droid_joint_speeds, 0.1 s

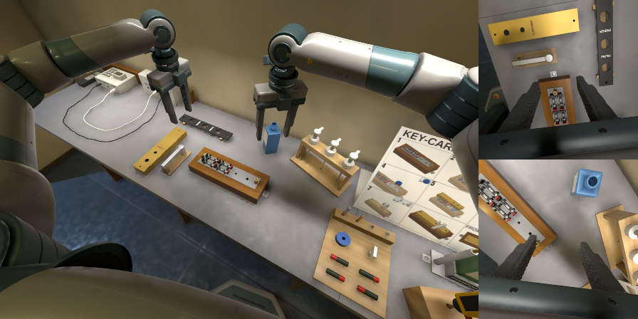R joints 91 7 -87 87 -90 93 51, 595 74 219, 0 -1 -100, 48 -88 0, 77. L joints 85 59 -80 101 88 -96 -60, 594 397 216, 0 0 -100, 98 -20 0, 65. Torso joints 765. Base. Camera 130 33 663, 59 19 -78, 31 -95 0

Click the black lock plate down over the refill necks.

[0.00, 0.00, 0.00, 0.02, 0.00, 0.00, 0.02, 0.40, 0.00, 0.01, 0.00, 0.01, 0.00, 0.00, 0.00, 0.49, 0.000, 0.004, 0.024, 0.05]
